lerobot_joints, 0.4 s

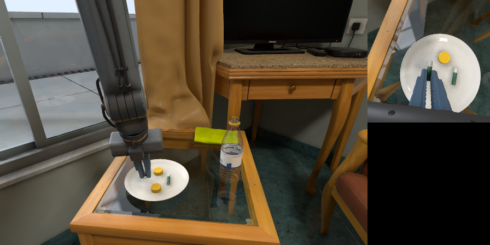R joints -70 46 123 148 10 10, 247 518 548, 2 34 -94, 100 6 5, 9. Torso joints 469. Camera 353 -23 964, 2 91 -42, 100 -2 -1
{"j1.pos": -70.5, "j2.pos": 46.2, "j3.pos": 122.9, "j4.pos": 147.6, "j5.pos": 9.6, "j6.pos": 9.8, "grip.pos": 7, "t1.pos": 469.0}

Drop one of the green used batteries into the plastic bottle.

{"j1.pos": -73.2, "j2.pos": 39.6, "j3.pos": 121.4, "j4.pos": 141.1, "j5.pos": -4.8, "j6.pos": 5.5, "grip.pos": 0, "t1.pos": 469.0}
